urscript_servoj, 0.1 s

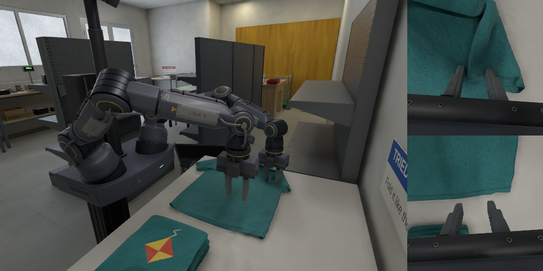R joints 0 56 27 66 -43 74 -56, 592 -101 922, 0 -1 -100, 100 0 0, 39. L joints 17 71 42 54 -64 75 -74, 642 198 817, 0 0 -100, 98 -17 0, 33. Torso joints 503. Base. Camera 770 -631 1302, -44 83 -33, 89 46 -3
servoj([0.0011, 0.9744, 0.4691, 1.1437, -0.7592, 1.2976, -0.9741]) # right
rq_move(165) # right
servoj([0.3008, 1.2461, 0.7390, 0.9510, -1.1104, 1.3050, -1.2988]) # left
rq_move(178) # left
set_torso([0.503])
set_base([0.000, 0.000, 0.0000])

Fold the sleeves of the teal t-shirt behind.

servoj([0.3015, 1.2471, 0.7384, 0.9516, -1.1101, 1.3043, -1.2988]) # left
rq_move(201) # left
set_base([0.000, 0.000, 0.0002])
